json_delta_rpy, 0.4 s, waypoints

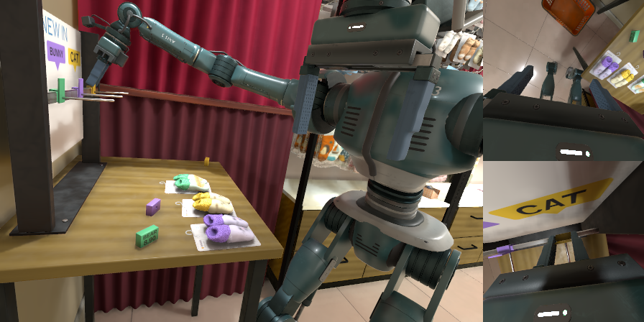R 560 -618 275, 42 -15 -90, -35 -94 -1, 29. L 417 81 274, 0 0 -100, 0 -100 0, 110. Base. Camera 688 231 304, -62 -74 -26, -78 61 14

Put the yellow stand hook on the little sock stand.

{"right": {"position": {"x": -0.5, "y": -0.7, "z": -0.3}, "rotation": {"roll": 0.0, "pitch": 0.5, "yaw": 0.0}, "grip": 0.42}, "left": {"position": {"x": -0.2, "y": 0.1, "z": 0.1}}}
